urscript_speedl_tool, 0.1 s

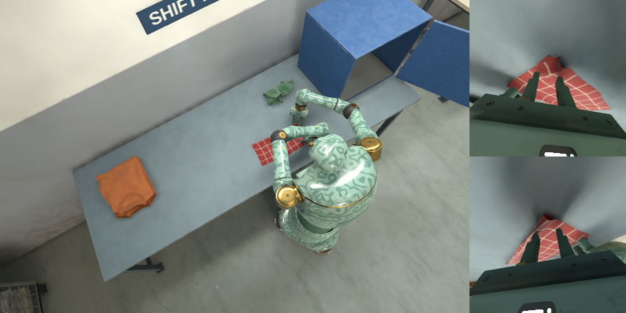R 237 1511 844, -16 88 -45, 94 1 -33, 33. L 277 1516 739, -36 91 22, -52 0 -85, 33. Base. Camera 1547, -10 92 39, 99 11 0

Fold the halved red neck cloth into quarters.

speedl(in_tool([0.007, 0.006, 0.035, 0.00, 0.00, 0.00]), a=5) # right
rq_move(179) # right
speedl(in_tool([0.007, 0.012, 0.021, 0.00, 0.00, 0.00]), a=5) # left
rq_move(179) # left
set_base([0.000, 0.000, 0.00])
